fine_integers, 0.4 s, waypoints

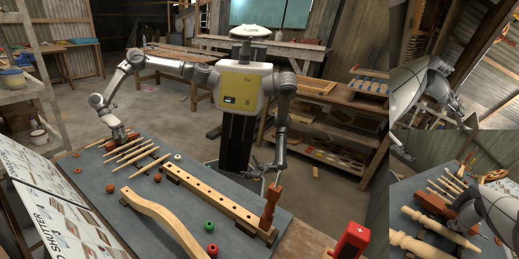R 538 -511 802, 7 17 -98, 34 92 19, 25, tips 15 29 134, 25 70 135, 7 69 136, -11 43 71. L 259 138 635, 32 -56 77, -84 22 50, 104, tips 9 10 133, 25 -112 135, 6 -113 135, -11 -113 131. Base. Camera 1268 165 1395, -82 -30 -49, -36 93 2
53820,-51086,80205,5510,30442,2871,2474,1496,2874,13420,2539,6993,13543,675,6943,13554,-1077,4326,7103,25944,13776,63457,7346,-577,11348,10370,877,991,13309,2489,-11246,13485,647,-11257,13531,-1136,-11328,13127,0,0,0

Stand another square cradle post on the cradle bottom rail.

53836,-51139,80529,5512,30444,2870,611,1810,6041,12289,2341,5496,13020,580,5411,12835,-1077,4330,6677,25950,13845,63439,7343,-574,11347,10370,877,991,13309,2492,-11246,13485,646,-11257,13531,-1140,-11328,13127,-16,-11,6
